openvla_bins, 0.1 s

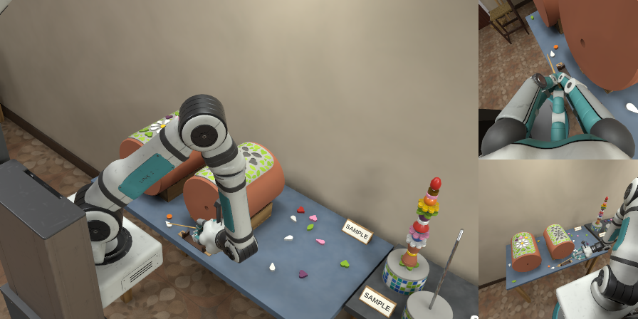R -114 215 1639, -48 -5 88, 52 78 33, 0, tips 0 -9 148, 8 -5 151, 6 4 149, -2 4 149, -7 -3 146. Base. Camera 1298, 4 -79 -61

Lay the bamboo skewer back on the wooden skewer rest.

131 134 130 131 134 136 1 128 128 128 128 128 128 128 128 128 128 128 128 128 128 128 128 128 128
